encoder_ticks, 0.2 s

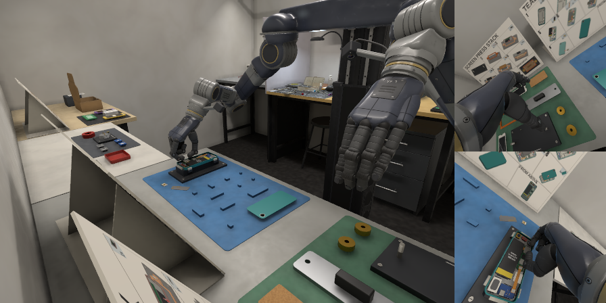R joints 81 51 -90 115 35 -73 31, 454 -273 42, 0 0 -100, 100 -1 0, 3, tips 18 34 107, 18 60 108, 6 43 74, -10 40 66, -21 39 59. L joints 59 55 -47 123 48 -110 27, 430 268 193, 0 0 -100, -100 0 0, 96, tips 15 12 123, 21 -106 124, 4 -106 125, -13 -107 122, -28 -104 102. Torso joints 529. Base. Camera 836 436 386, -57 -73 -38, -77 63 -5
2966,2628,1020,3362,2448,1216,2398,3,18,34,107,18,60,108,6,43,74,-10,40,66,-21,39,59,2717,2674,1509,3447,2594,798,2353,96,15,12,123,21,-106,124,4,-106,125,-13,-107,122,-28,-104,102,529,0,0,2048

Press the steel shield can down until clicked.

2977,2619,1006,3356,2442,1231,2388,2,18,34,107,18,58,108,6,43,74,-10,40,66,-21,39,59,2717,2673,1508,3447,2594,798,2352,96,15,12,123,21,-106,124,4,-106,125,-13,-107,122,-28,-104,102,529,0,0,2048
